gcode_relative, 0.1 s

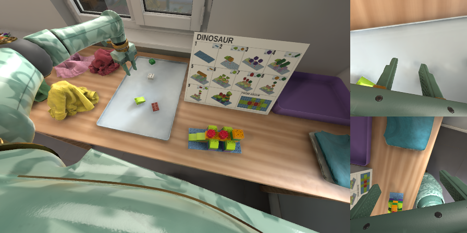R 417 -488 356, 0 0 -100, -85 -53 0, 110. L 599 406 78, 1 -1 -100, 97 -25 1, 41. Base. Camera 175 21 507, 46 15 -87, 31 -95 0

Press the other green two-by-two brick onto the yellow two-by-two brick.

T2 G91 G1 X6.3 Y15.6 Z-5.3 A-0.3 B-0.1 C-0.6 S40.6
